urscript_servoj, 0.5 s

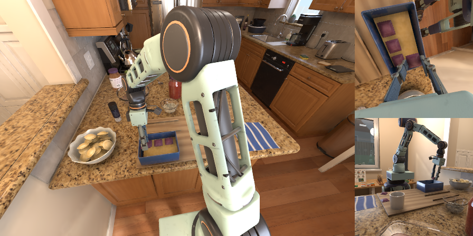R joints -14 27 14 101 0 65 117, 401 211 1037, -25 0 -97, -97 0 25, 42. Torso joints 411. Base. Camera 2 122 1552, 72 -12 -68, -16 -99 0
servoj([-0.2494, 0.4667, 0.2490, 1.7676, 0.0078, 1.1404, 2.0476])
rq_move(178)
set_torso([0.411])
set_base([0.000, 0.000, 0.0000])

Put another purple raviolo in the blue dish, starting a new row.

servoj([-0.2557, 0.4887, 0.2448, 1.7955, 0.0050, 1.0891, 2.0480])
rq_move(180)
